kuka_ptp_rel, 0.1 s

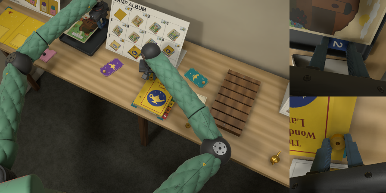R joints 89 23 -83 87 -92 97 -140, 851 3 40, 0 0 -100, -39 92 0, 24. L joints 89 36 -76 56 -99 100 106, 1018 411 66, 0 -1 -100, 100 -5 0, 31. Torso joints 450. Base. Camera 229 -347 1193, 39 25 -89, 49 -87 -3

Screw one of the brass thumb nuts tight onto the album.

R: PTP_REL {A1 -0.03, A2 -0.07, A3 0.04, A4 -0.13, A5 0.04, A6 0.14, A7 5.76}
R: GRIP(16.3)
L: GRIP(0.0)
